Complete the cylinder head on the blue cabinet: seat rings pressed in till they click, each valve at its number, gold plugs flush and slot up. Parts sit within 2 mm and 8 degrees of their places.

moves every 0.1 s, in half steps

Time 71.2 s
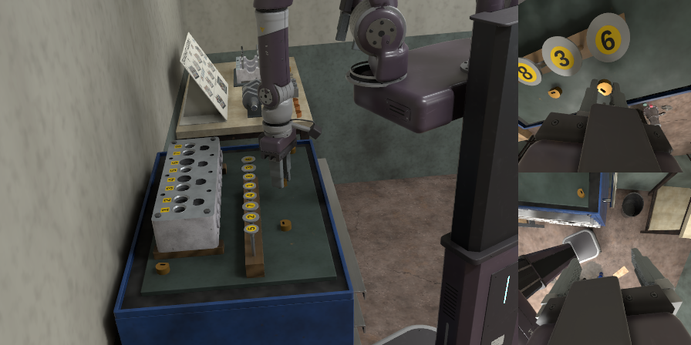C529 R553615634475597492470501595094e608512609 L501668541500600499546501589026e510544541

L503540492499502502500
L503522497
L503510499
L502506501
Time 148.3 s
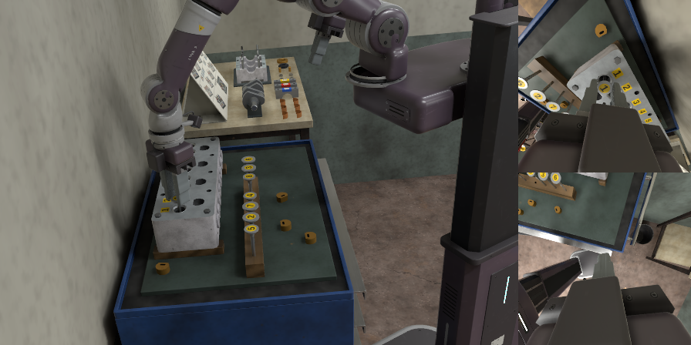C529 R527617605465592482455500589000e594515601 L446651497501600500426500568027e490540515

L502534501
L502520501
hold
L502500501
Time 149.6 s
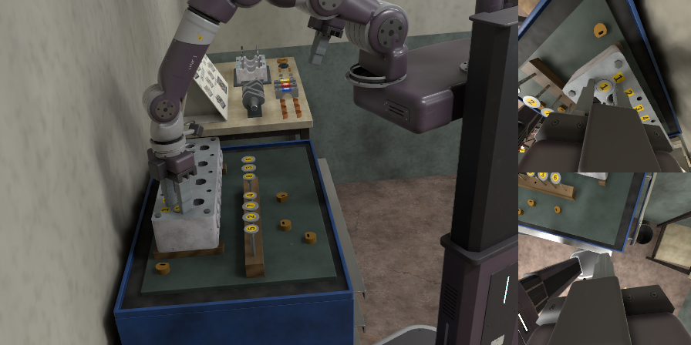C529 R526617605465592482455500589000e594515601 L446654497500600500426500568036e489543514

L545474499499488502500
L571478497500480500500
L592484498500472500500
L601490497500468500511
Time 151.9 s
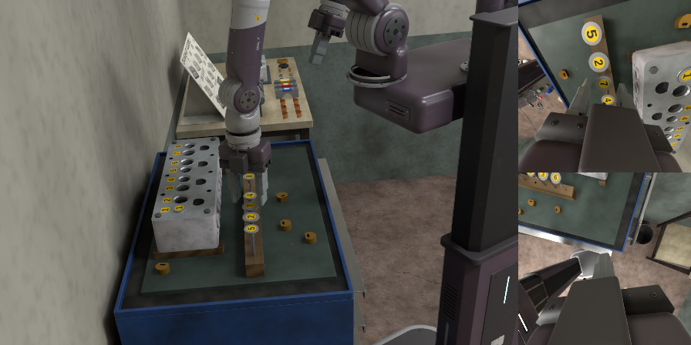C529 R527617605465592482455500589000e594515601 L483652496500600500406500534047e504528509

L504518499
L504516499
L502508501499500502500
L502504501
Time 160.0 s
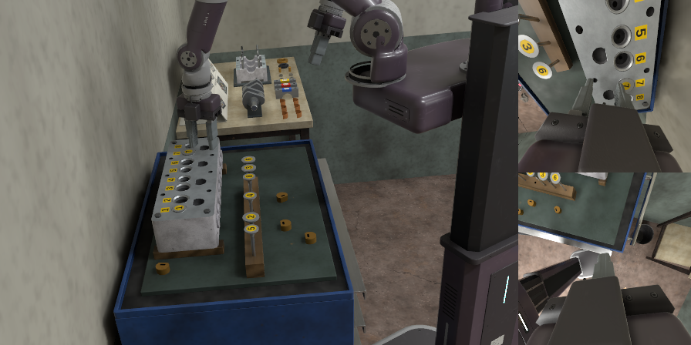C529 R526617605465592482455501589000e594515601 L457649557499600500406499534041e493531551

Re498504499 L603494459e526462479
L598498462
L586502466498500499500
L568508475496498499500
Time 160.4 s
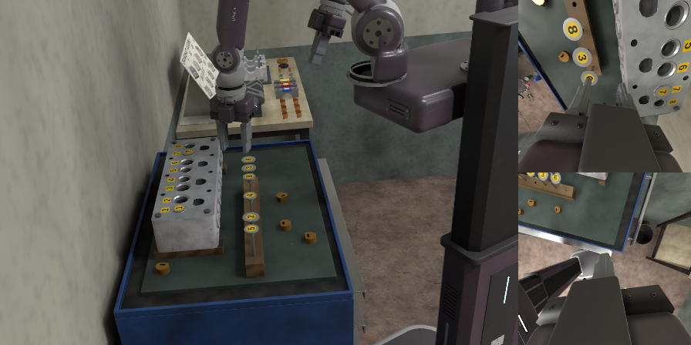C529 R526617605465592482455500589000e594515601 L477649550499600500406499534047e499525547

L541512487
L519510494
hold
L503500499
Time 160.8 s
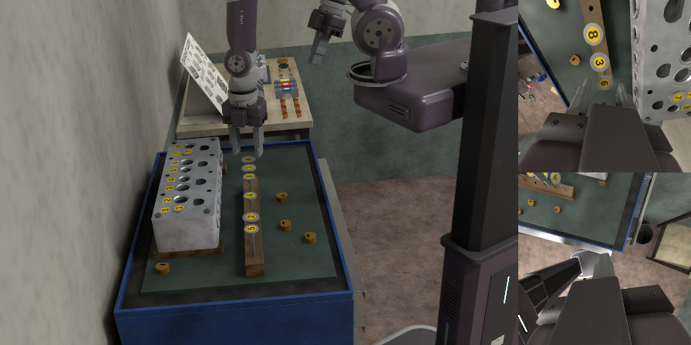C529 R526617605465592482455500589000e594515601 L482651548499600499406500533047e499525547

hold
hold
hold
L503508499500502500500
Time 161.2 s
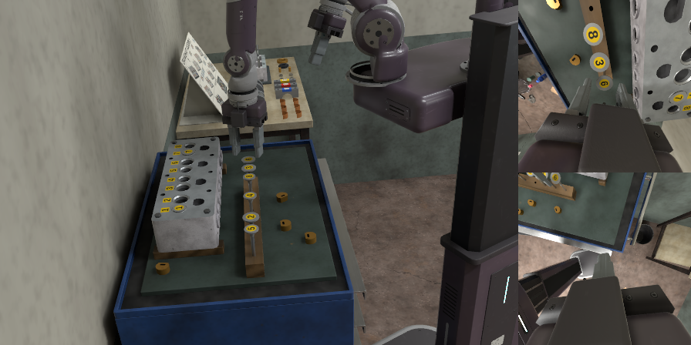C529 R527617605465592482455500589000e594515601 L482651548500600499406500533047e499525547

L503518499
L503520499
L504516499
L504510499
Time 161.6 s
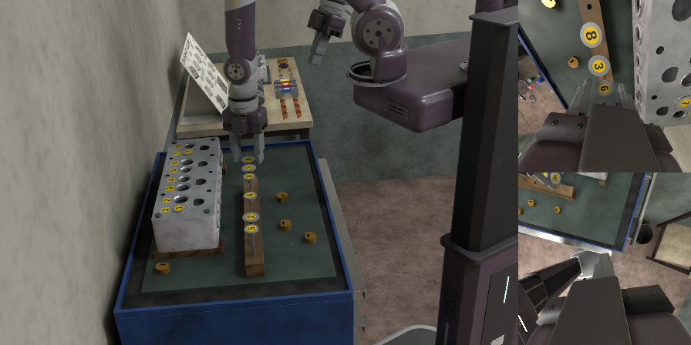C529 R526617605465592482455500589000e594515601 L482655548500600499406500534047e497529547

hold
hold
L503498499500500500460
L503498499500500500460
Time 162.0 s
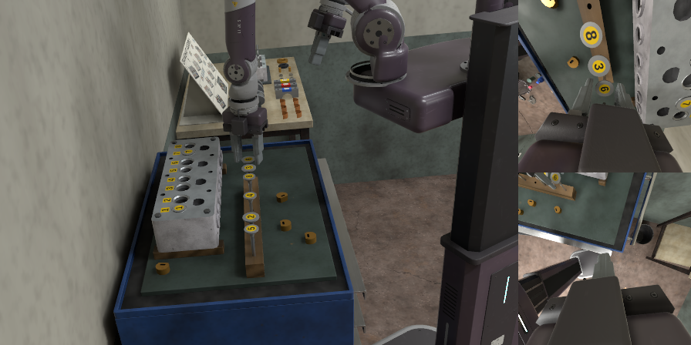C529 R527617605465592482455500589000e594515601 L482656548500600499406500534033e496529547

L502498501500500500460
L502498501500500500490
L503496499500500500490
L504486499499500502490
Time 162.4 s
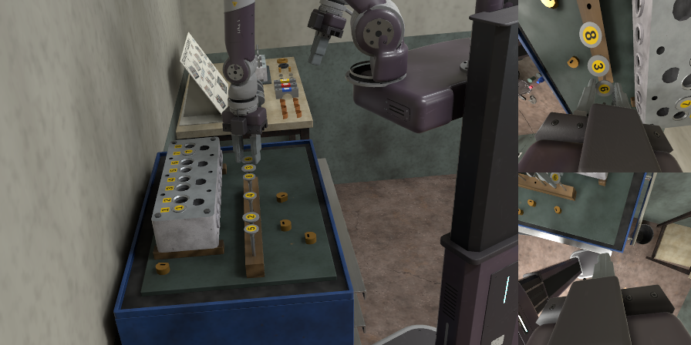C529 R526617605465592482455500589000e594515601 L482655548500600499406501534032e496529547

L504472499
L504446499
L500424500
L485408501
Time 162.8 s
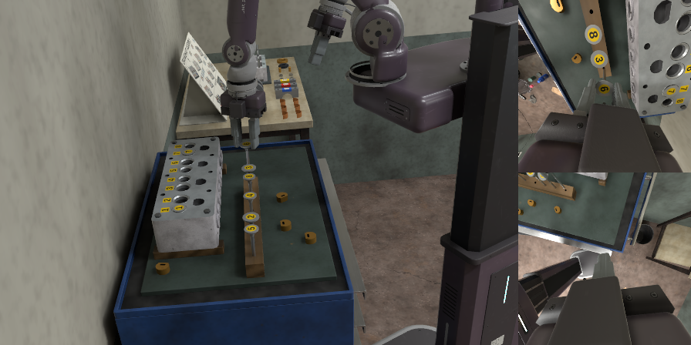C529 R526617605465592482455500589000e594515601 L481643548499600499406500534032e503521546

L468406502501500498500
L438422502503500499500
L412444503
L397468505
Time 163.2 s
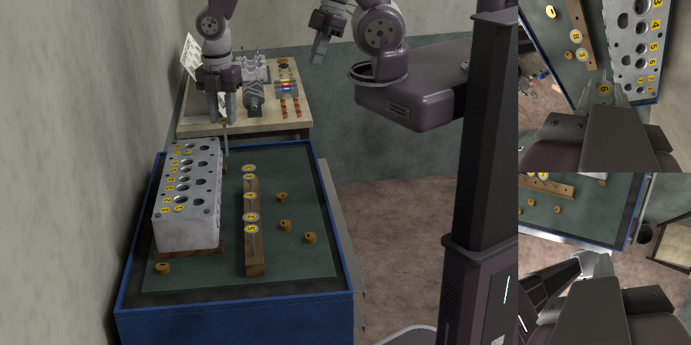C529 R527617605465592482455500589000e594515601 L466628549500600500406500534032e508514545

L394484506
L403496506
L416502505
L446508503
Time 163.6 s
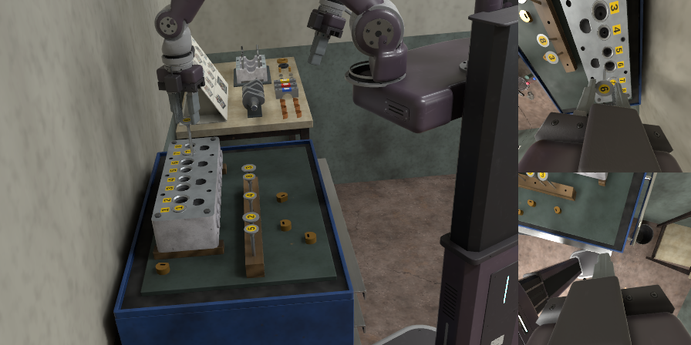C529 R526617605465592482455500589000e594515601 L448628550501600500406501534032e498522545

L475512500
L494508500
hold
hold
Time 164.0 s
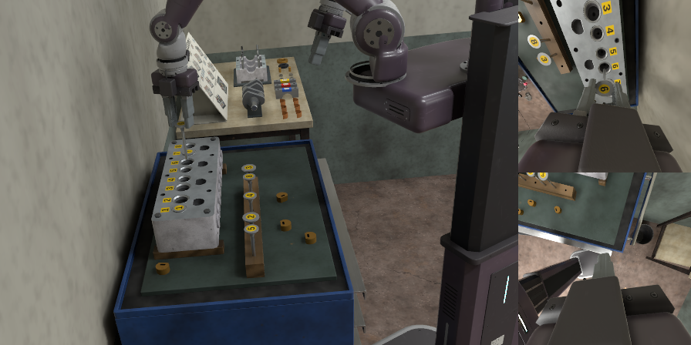C529 R527617605465592482455500589000e594515601 L444630550500600500406500534032e496525546

hold
hold
L501514498
L501530496
L503536497
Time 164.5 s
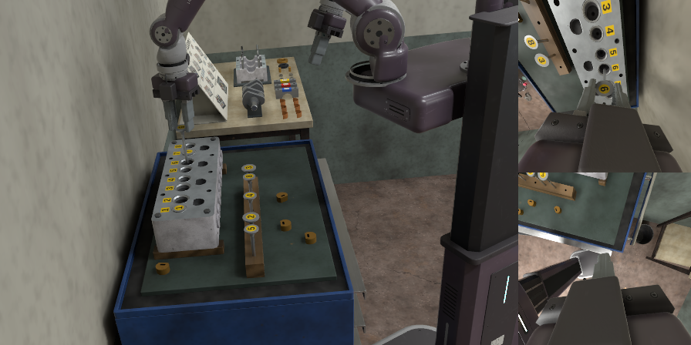C529 R526617605465592482455500589000e594515601 L444634550500600500406500534032e494527546

L503534499500500500500
L502530501
L504528499
L504536499
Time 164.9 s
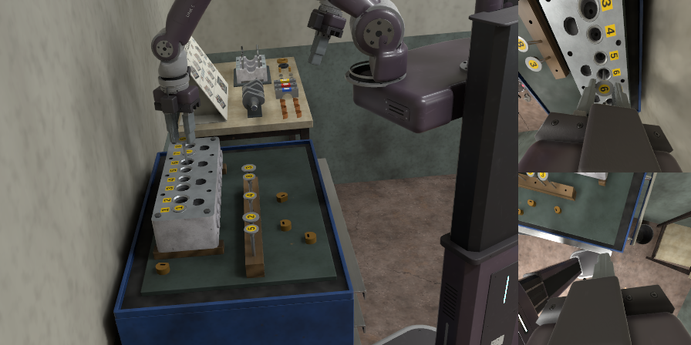C529 R526617605465592482455500589000e594515601 L444640550500600500406500534032e491532546

L504544501
L502550501
L502548501
L503534499
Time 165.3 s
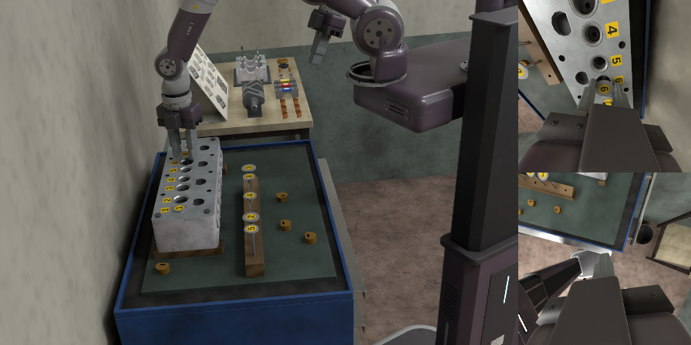C529 R526617605465592482455500589000e594515601 L444651550500600500406500534032e487539547

L503518499
L503506499
hold
hold
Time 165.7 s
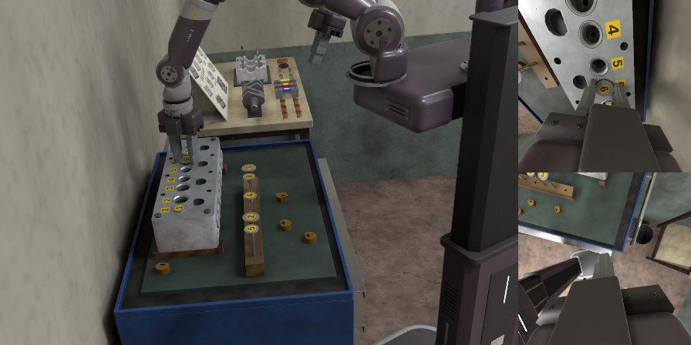C529 R527617605465592482455500589000e594515601 L444655550500600500406500534032e486541547

L502500501500500500510
L502500501500500500509
hold
hold
L503498499
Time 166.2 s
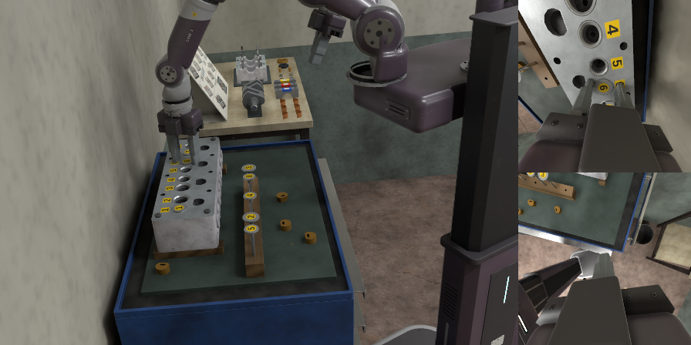C529 R527617605465592482455500589000e594515601 L444655550500600500406501534041e486541547

L504488499
L510478497
L534474488
L562476479
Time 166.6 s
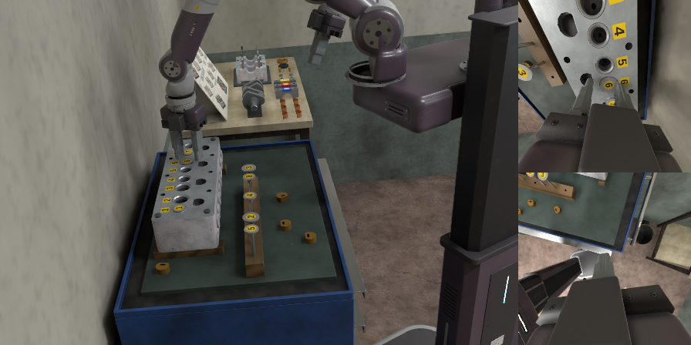C529 R526617605465592482455501589000e594515601 L448651549500600500406500534041e488537546

L586482473
L598488468500500500506
L603492466
L600496467
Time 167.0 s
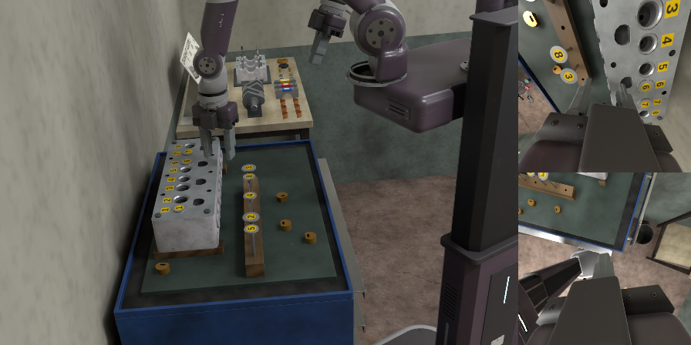C529 R527617605465592482455500589000e594515601 L468649542499600500406499534047e496528542

L593500471
Re498502499 L579504474499500497500e512484485
L553508482e501498490
L528512493498500499500e493508495
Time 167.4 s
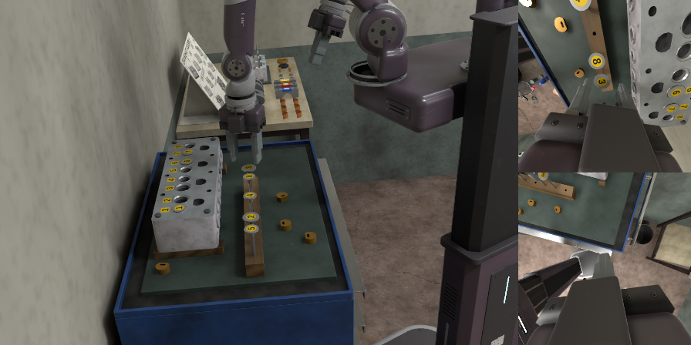C529 R527617605465592482455500589000e594515601 L481650538500600499406500534047e499524539

L511508498
L504502499
hold
hold
hold
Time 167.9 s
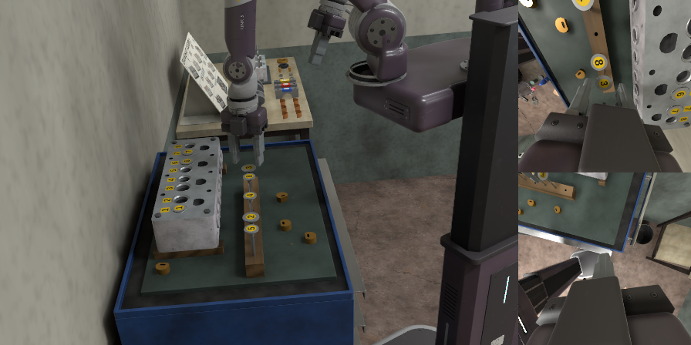C529 R526617605465592482455500589000e594515601 L482651537500600499406501534047e498525539

L503508499
L504518499500498500500
L504520499
L503514499
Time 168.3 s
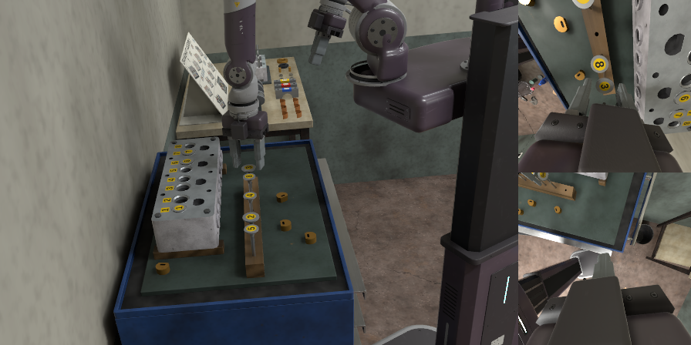C529 R526617605465592482455500589000e594515601 L482654537500600499406501533047e496528539

L503508499
L503504499
hold
hold
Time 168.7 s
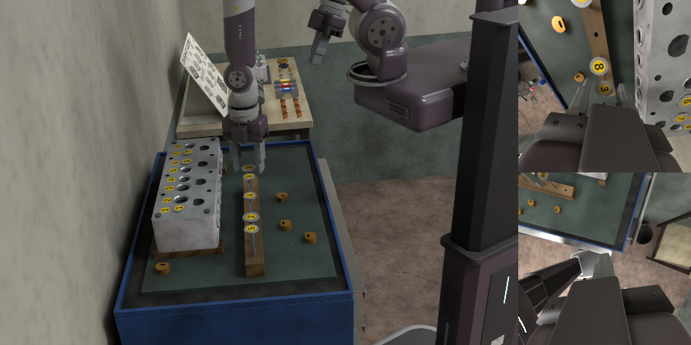C529 R527617605465592482455500589000e594515601 L482656537500600499406501533047e496529538

L503498499500500500460
L503498499500500500460
L502498501500500500460
L502498501500500500490
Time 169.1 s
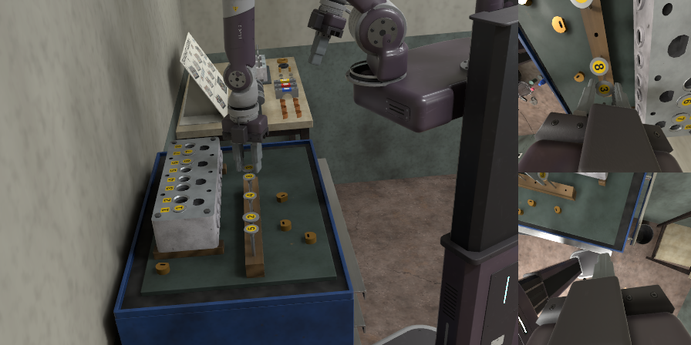C529 R526617605465592482455500589000e594515601 L482656537501600499406501533032e496529538

L502496501500500500490
L504488499499500502490
L504476499
L504456499
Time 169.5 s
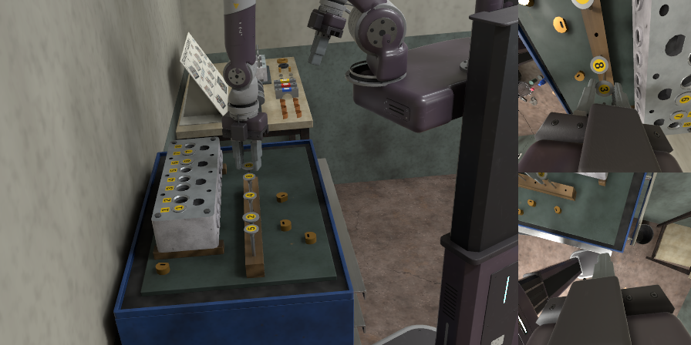C529 R526617605465592482455500589000e594515601 L482654537500600499406500533032e497527539

L501436498
L495420496
L484412490501500498500
L461418478
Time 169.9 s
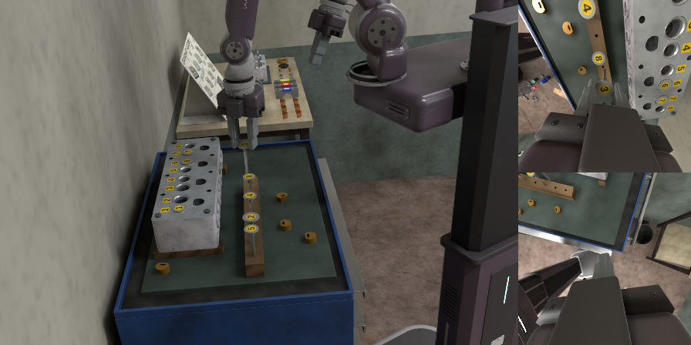C529 R526617605465592482455500589000e594515601 L481640537500600499406500533032e507516538

L439436468503500499500
L423458461
L413474457
L412486455
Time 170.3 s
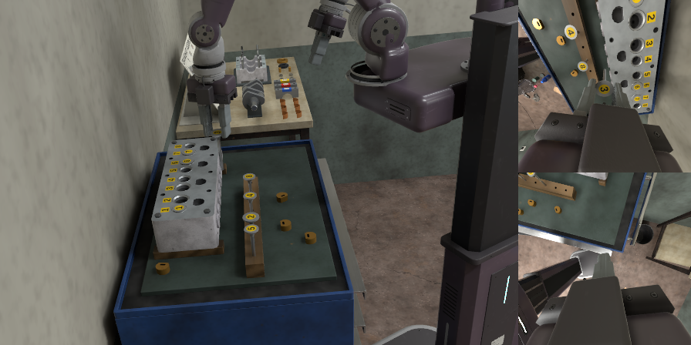C529 R526617605465592482455500589000e594515600 L464628529501600500406501533032e506515534

L416494456
L426500462
L439504468
L460510480
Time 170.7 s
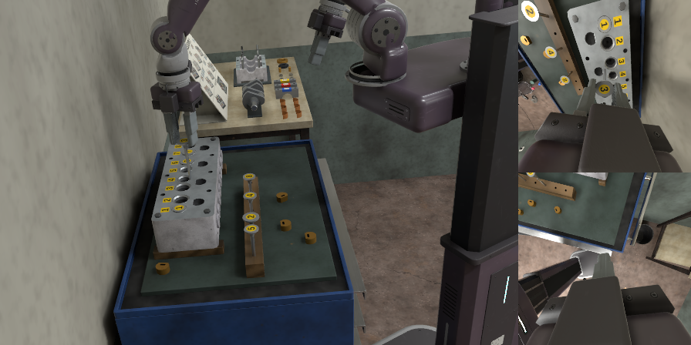C529 R526617605465592482455500589000e594515601 L448628521501600500406501533032e498523530

L482512490
L497508497
hold
hold
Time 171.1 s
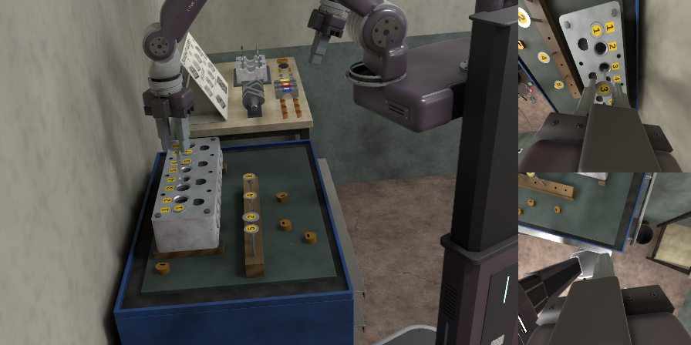C529 R526617605465592482455500589000e594515601 L445630520500600500406500533032e496525529

hold
L503498499
hold
hold
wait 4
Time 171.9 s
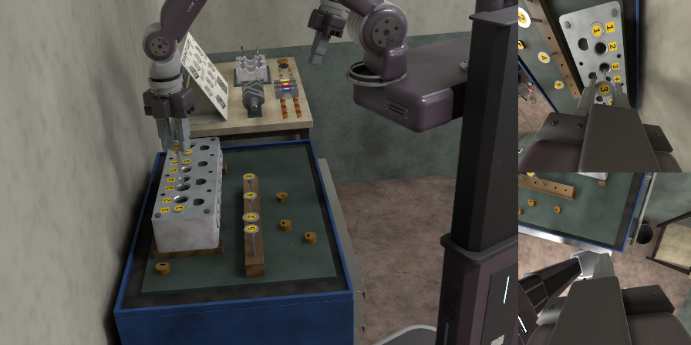C529 R526617605465592482455500589000e594515601 L445630520500600500406500533032e496525529

hold
hold
L503512499
L503528499
L503536499
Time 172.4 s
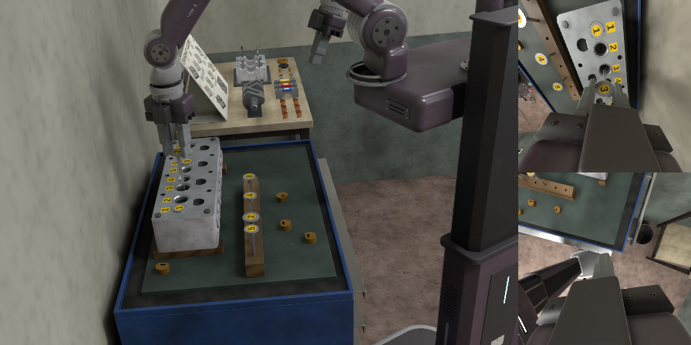C529 R527617605465592482455500589000e594515601 L445634519501600500406501533032e494527529

L503534499
L503530499
L503528499
L504536501
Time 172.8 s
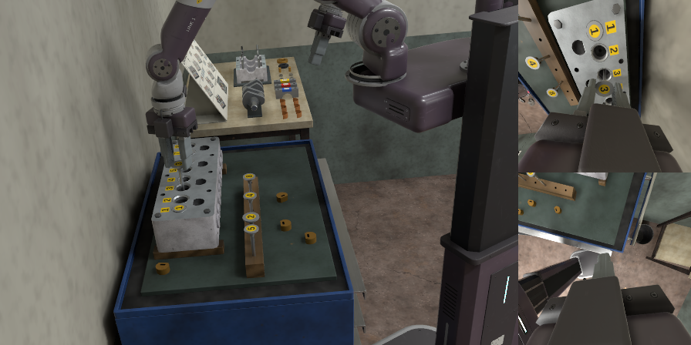C529 R526617605465592482455500589000e594515601 L445642519501600500406500533032e491532528

L504544501
L502548501
L502548501
L504536501
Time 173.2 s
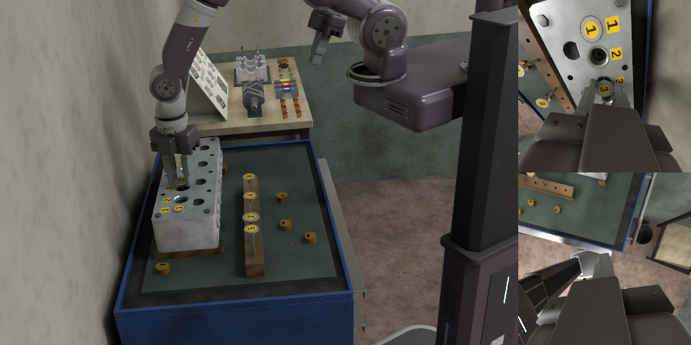C529 R526617605465592482455500589000e594515601 L445653520501600500406501533032e487539528

L504520501
L502506501
hold
hold
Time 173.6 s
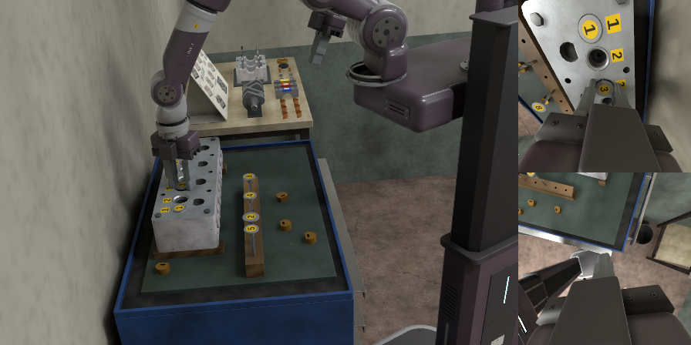C529 R527617605465592482455500589000e594515601 L445655520500600500406501533032e486541528

hold
L502498501501500503510
L502498501501500503509
hold
L504498501500500500500
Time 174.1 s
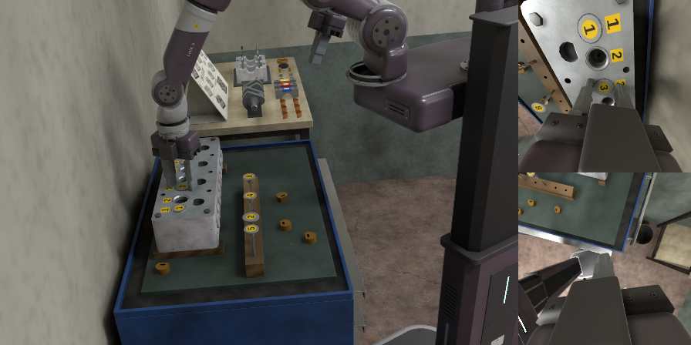C529 R527617605465592482455500589000e594515601 L445654520500600500406500534041e486541527

L504496501
L502488501
L508478501
L532474505
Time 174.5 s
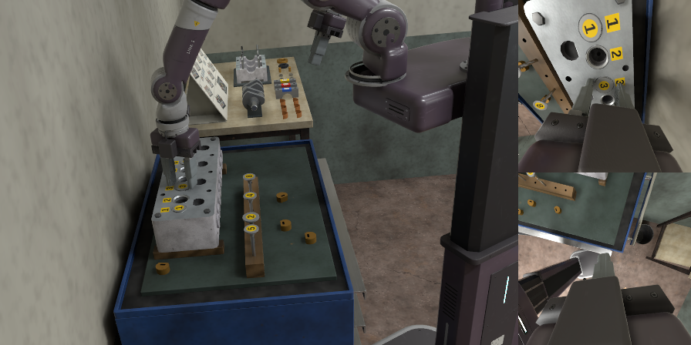C529 R526617605465592482455500589000e594515601 L445652520500600500406500534041e487539528

L560476510
L583482516
L597488519
L603492521
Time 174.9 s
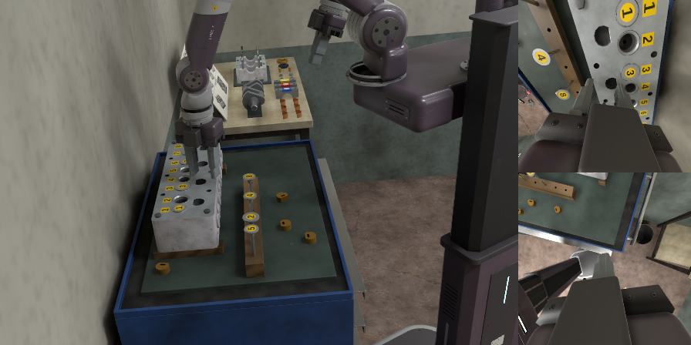C529 R527617605465592482455500589000e594515601 L461649523499600500406499533041e494530529

L601496520
L592500517499500497500
L576504514
L549510511498500499500
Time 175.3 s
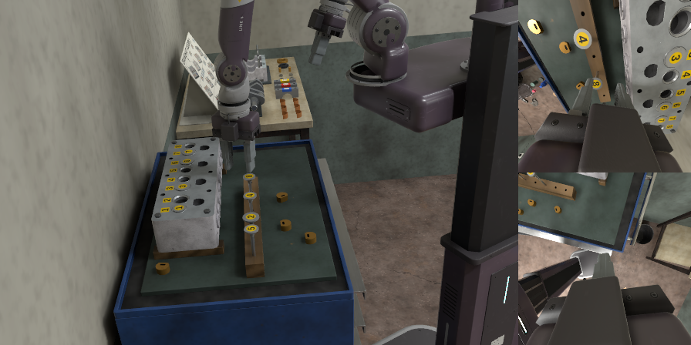C529 R527617605465592482455500589000e594515601 L478649526500600499406500533041e500524531

L528514505
L512508502
hold
L502498501
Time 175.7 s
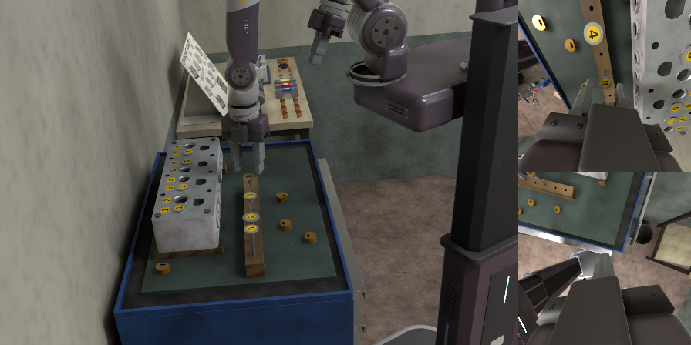C529 R526617605465592482455500589000e594515601 L483651527500600499406500533041e500525531

hold
hold
L503508499
L501518498501500498500
L501520498
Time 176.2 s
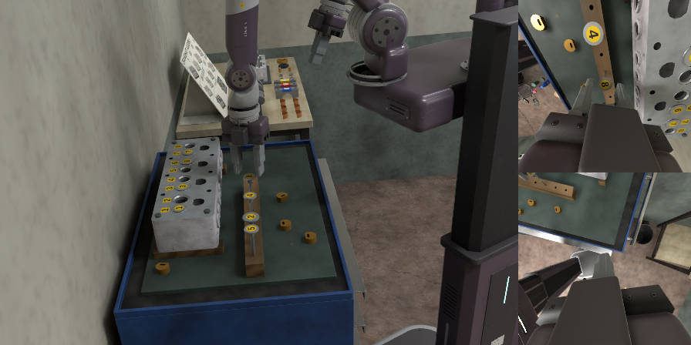C529 R527617605465592482455500589000e594515601 L483652527500600499406501533041e498527531

L503516499
L503510499
hold
hold
